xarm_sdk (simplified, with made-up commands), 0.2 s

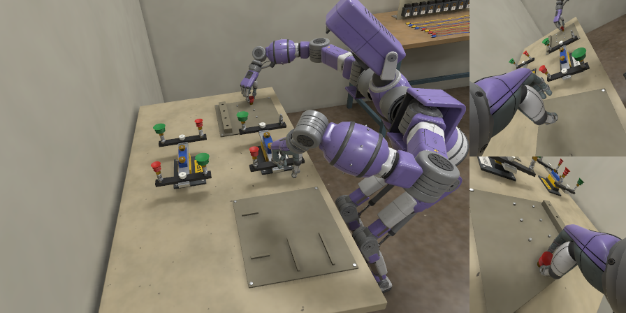R 490 -534 33, 0 0 -100, 77 64 0, 13, tips 15 27 124, 15 66 125, 6 43 70, -10 40 63. L 506 247 196, 0 0 -100, -38 93 0, 42, tips 15 -18 124, 24 -75 126, 6 -75 125, -10 -40 66. Base. Camera 706 982 825, -5 -80 -60, -99 13 -9
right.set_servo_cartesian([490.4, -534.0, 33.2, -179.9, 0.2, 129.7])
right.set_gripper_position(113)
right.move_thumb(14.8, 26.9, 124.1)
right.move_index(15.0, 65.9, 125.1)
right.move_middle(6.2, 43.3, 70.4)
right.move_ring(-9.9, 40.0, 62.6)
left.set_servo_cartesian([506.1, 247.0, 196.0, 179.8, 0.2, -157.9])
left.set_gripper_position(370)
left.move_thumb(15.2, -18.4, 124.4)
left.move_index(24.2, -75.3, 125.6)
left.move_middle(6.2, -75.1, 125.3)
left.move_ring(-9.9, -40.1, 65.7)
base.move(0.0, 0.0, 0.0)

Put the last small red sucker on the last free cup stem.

right.set_gripper_position(0)
right.move_thumb(16.2, 43.9, 119.1)
right.move_index(17.2, 50.2, 120.1)
right.move_middle(6.2, 43.3, 67.4)
right.move_ring(-9.9, 40.0, 59.6)
left.set_gripper_position(368)
left.move_thumb(15.1, -18.6, 124.3)
left.move_index(24.2, -75.2, 125.6)
left.move_middle(6.1, -74.9, 125.4)
left.move_ring(-9.9, -39.9, 65.7)
base.move(-0.2, 0.1, 0.0)
